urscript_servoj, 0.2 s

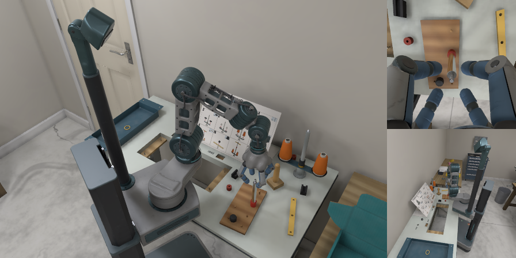R joints -28 78 -1 128 0 54 57, 389 -137 191, 0 0 -100, -29 -96 0, 48, tips 0 -33 157, 34 0 157, 0 34 157, -34 0 158. Torso joints 578. Base. Camera -211 -801 1206, 35 68 -65, 86 -51 -7
servoj([-0.4833, 1.3567, -0.0253, 2.2306, -0.0068, 0.9366, 0.9992])
rq_move(178)
set_thumb([0.000, -0.033, 0.157])
set_index([0.034, 0.000, 0.157])
set_middle([0.000, 0.034, 0.157])
set_ring([-0.034, 0.000, 0.158])
set_torso([0.578])
set_base([0.000, 0.000, 0.0000])

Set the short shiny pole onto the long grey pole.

servoj([-0.5051, 1.3796, 0.0788, 2.2774, -0.0057, 0.7822, 0.9971])
rq_move(197)
set_thumb([0.000, -0.029, 0.156])
set_index([0.026, 0.000, 0.155])
set_middle([0.000, 0.027, 0.156])
set_ring([-0.026, 0.000, 0.156])
set_base([0.000, 0.000, 0.0001])
